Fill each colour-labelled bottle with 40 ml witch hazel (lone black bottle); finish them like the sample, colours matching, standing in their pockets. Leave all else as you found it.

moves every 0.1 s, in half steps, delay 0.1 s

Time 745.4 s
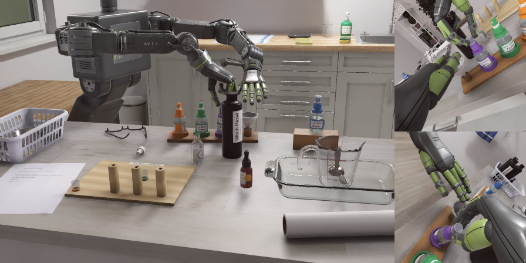C519 R517599600503600505600496504011t514533624i524560626m506559625r490543556l478542551e416547584 L541613628497595469509531595028t556396574i527357597m504350606r483355597l460378585e529561736

hold
hold
hold
hold
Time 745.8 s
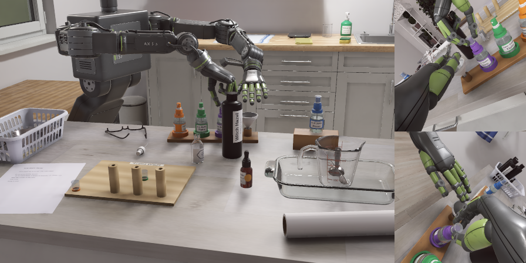C519 R517599600503600505600496504011t514533624i524560626m506559625r490543556l478542551e416547584 L541613628497595469509531595028t556396574i527357597m504350606r483355597l460378585e529561736

hold
hold
hold
hold
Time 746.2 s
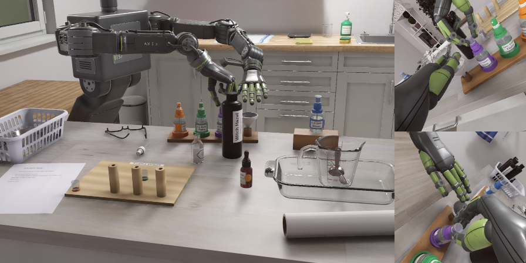C519 R517599600503600505600496504011t514533624i524560626m506559625r490543556l478542551e416547584 L541613628497595469509531595028t556396574i527357597m504350606r483355597l460378585e529561736

hold
hold
hold
hold
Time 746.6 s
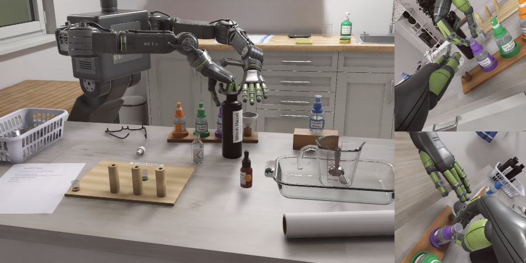C519 R517599600503600505600496504011t514533624i524560626m506559625r490543556l478542551e416547584 L541613628497595469509531595028t556396574i527357597m504350606r483355597l460378585e529561736

Rt502515495i498489496m500495498
R498498500t501507498i499495498m500498499
Rt500499500i500501500m500501500
R496498500500498500500t500498500i500502500m500502500
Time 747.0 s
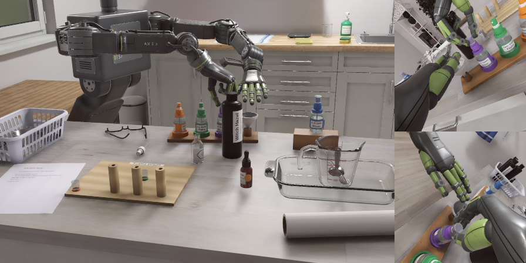C519 R517599600503600505600496504011t514533624i524560626m506559625r490543556l478542551e416547584 L541613628497595469509531595028t556396574i527357597m504350606r483355597l460378585e529561736

Rt500496500i500504500m500504500
R498498502t500491500i500510500m500511500r500499502l500499502
R498496502t501492500i500510499m500512500r500499504l501498503 L496496500
R498484502t501495500i500506500m501508500r501497505l501498506 L491490495502498500500
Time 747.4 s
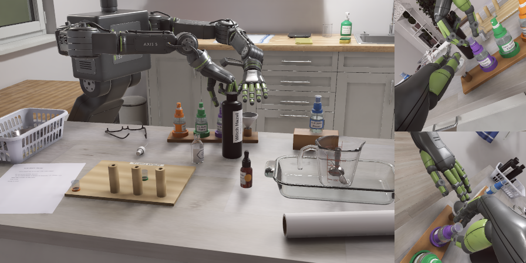C519 R516599600503600505600497505021t514528624i524565626m506564625r490542556l478542552e416547584 L541613628497595469509531595028t556396574i527357597m504350606r483355597l460378585e529561736

R498470500i500501500m501502500r500499506l500499504 L482482488504496500500
R487460492l500500503 L469472476506494499500
R473462479m500499500r500501503l500500502 L453468463510490499500
R448484456498500500500r500500502 L437470447512488499500e480424432
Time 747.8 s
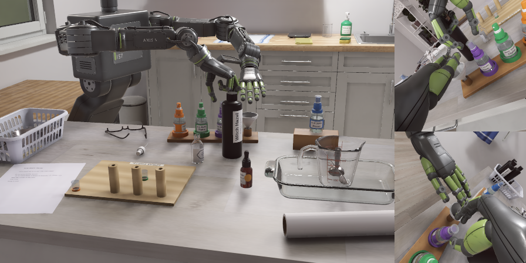C519 R516594599503600505600497505033t515523624i524571626m507571625r490540563l478540557e415546584 L537610625498596472506528596028t556396574i527357597m504350606r483355597l460378585e528556733

R426510437r500500502 L426478435512488499500e467424411
R415526428l501500501 L424500435514488500500
R417526428498500502500 L428518440512488501500
R423526427e432516490 L449530458508490499500e470508435
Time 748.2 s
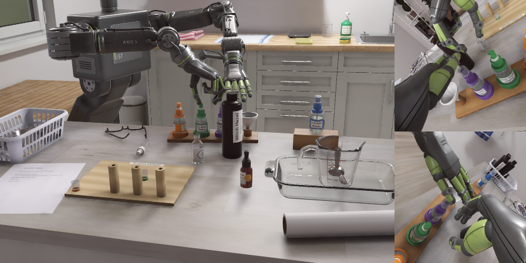C519 R501594587503600504600496505033t515523624i524571625m506571625r490540565l478540558e401548580 L523606612500598481498519598028t556396574i527357597m504350606r483355597l460378585e522540716

R428524424l500499501e439514495 L471530477504494500500e483522460
R434524421e449518498 L487530494e494526481
R437526417498500502500e460520499 L496526500500498500500e497522490
R446522420e474516501 L498514502e500516496
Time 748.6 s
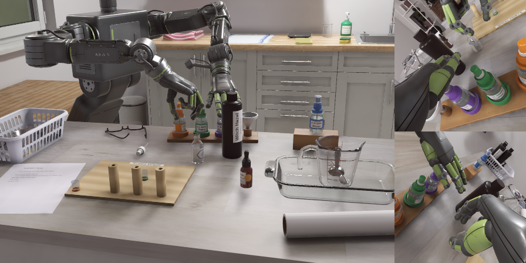C519 R485601569502600503600497505033t515523624i524571625m506571625r490540566l479539560e386551578 L515614605501599486493514599028t556396574i527357597m504350606r483355597l460378585e517542707

R452520423e484516500
R454520419498500500500e494516501
R451524413496502502500e502514500
R452524407e512512501 Lm500501500
